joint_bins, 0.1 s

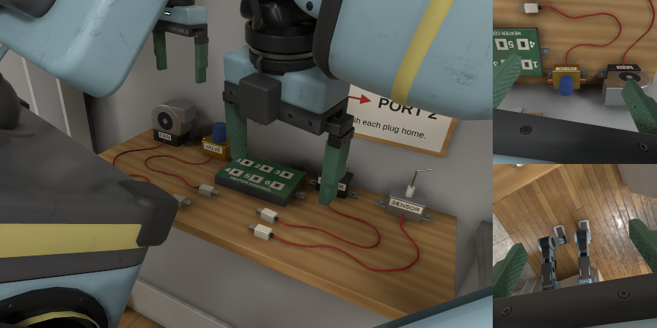R joints 157 45 -80 123 -56 101 -96, 347 -171 240, 14 3 -99, 0 -100 -3, 110. L joints 156 35 -100 84 -62 104 -130, 522 208 238, 0 0 -100, 0 100 0, 110. Torso joints 365. Base. Camera 63 -359 433, 67 56 -49, 66 -75 5

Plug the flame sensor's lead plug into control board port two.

126 128 126 132 116 122 130 255 128 128 128 128 128 128 128 255 128 128 128 128
